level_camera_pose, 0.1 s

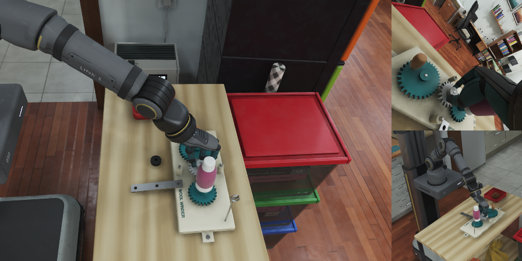R 76 620 438, 1 99 -10, 100 -1 -1, 8, tips 13 24 104, 13 52 105, 6 38 53. Base. Camera 673, 8 76 65, 99 -10 0
R519655359501599490600499499008t500500500i500500500m500500500 B500500500

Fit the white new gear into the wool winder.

R519657359501599490600499499000t501511497i502490497m500500501
